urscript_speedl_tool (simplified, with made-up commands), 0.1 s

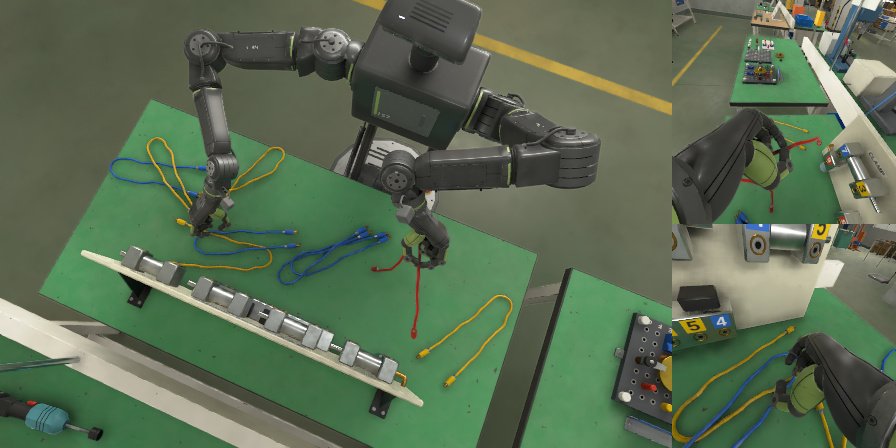R -341 1199 267, 18 90 -39, -91 1 -40, 14, tips 17 27 106, 17 68 107, 6 43 74, -10 41 66, -21 39 59. L 174 911 130, -22 74 -63, -97 -10 23, 0, tips 18 -40 107, 19 -54 109, 6 -45 63, -10 -43 56, -22 -42 50. Base. Camera 2110, 0 97 24, 100 0 0

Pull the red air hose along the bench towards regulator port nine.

right: speedl(in_tool([0.000, 0.000, 0.000, 0.00, 0.00, 0.00]), a=5)
right: rq_move(218)
right: set_thumb([0.000, 0.000, 0.000])
right: set_index([0.000, 0.000, 0.000])
right: set_middle([0.000, 0.000, 0.000])
right: set_ring([0.000, 0.000, 0.000])
right: set_little([0.000, 0.000, 0.000])
left: speedl(in_tool([-0.002, -0.013, 0.004, 0.04, -0.03, -0.08]), a=5)
left: rq_move(255)
left: set_thumb([-0.010, 0.035, 0.030])
left: set_index([-0.010, -0.030, 0.030])
left: set_middle([0.000, 0.000, 0.000])
left: set_ring([-0.009, 0.001, -0.009])
left: set_little([0.000, 0.000, 0.000])
set_base([0.000, 0.000, 0.00])
